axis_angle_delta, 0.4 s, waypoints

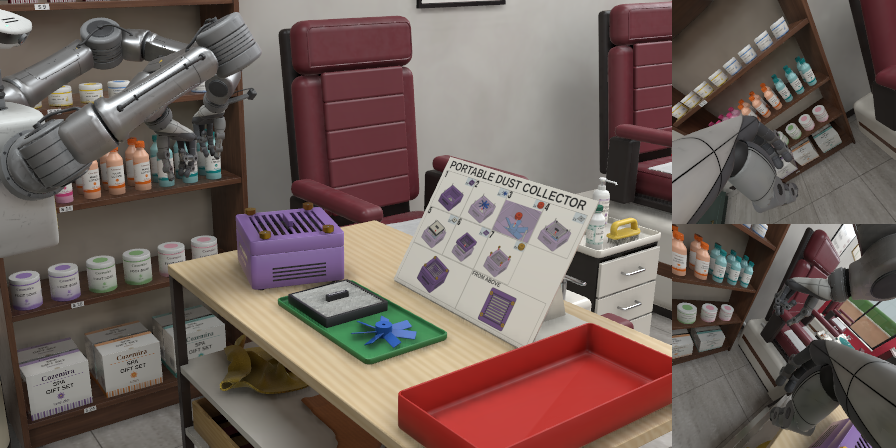R 475 19 195, 0 -1 -100, 95 31 0, 30, tips 15 28 134, 26 74 135, 7 74 136, -11 43 71. L 662 153 195, 0 -1 -100, -7 -100 1, 29, tips 15 -28 134, 26 -73 135, 7 -73 135, -11 -44 72. Base. Camera -451 -1672 669, 61 73 -31, 76 -65 -1

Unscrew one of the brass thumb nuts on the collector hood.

right position: 0.1 -0.6 0.0; rotation: 0.99 0.09 -0.04 0.4; gripper: 3.0; thumb: -0.1 0.0 0.0; index: 0.0 0.0 0.0; middle: 0.0 0.0 0.0; ring: 0.0 0.0 0.0
left position: 0.1 -0.5 0.0; rotation: 0.99 0.17 0.00 0.7; gripper: 3.0; thumb: 0.0 0.0 0.0; index: 0.0 0.0 0.0; middle: 0.0 0.0 0.0; ring: 0.0 0.0 0.0
base: 0.5 -8.0 -2.0
